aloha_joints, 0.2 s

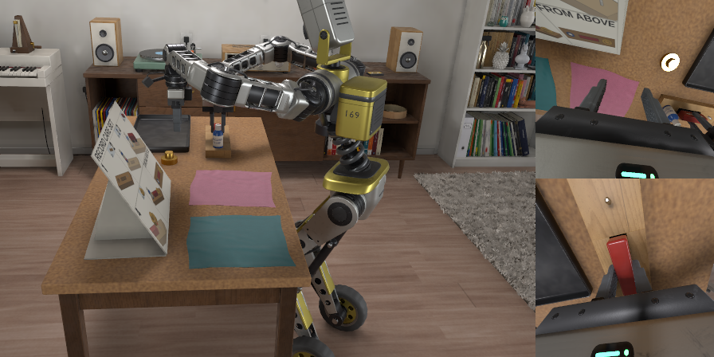R joints 100 7 -107 80 -77 77 -53, 460 17 65, 0 0 -100, -83 -55 0, 27. L joints 133 67 -122 106 -73 94 -111, 400 340 187, 0 0 -100, 55 -83 0, 62. Torso joints 336. Base. Camera -498 1539 691, 40 -82 -42, -89 -46 5
[2.314, 1.170, -2.123, 1.852, -1.273, 1.636, -1.943, 0.56, 1.750, 0.122, -1.870, 1.397, -1.347, 1.336, -0.932, 0.25, 0.336, 0.000, 0.000, 0.000]

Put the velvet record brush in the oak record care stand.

[2.314, 1.170, -2.123, 1.852, -1.273, 1.636, -1.943, 0.56, 1.741, 0.121, -1.875, 1.397, -1.354, 1.327, -0.930, 0.16, 0.336, 0.000, 0.000, 0.000]
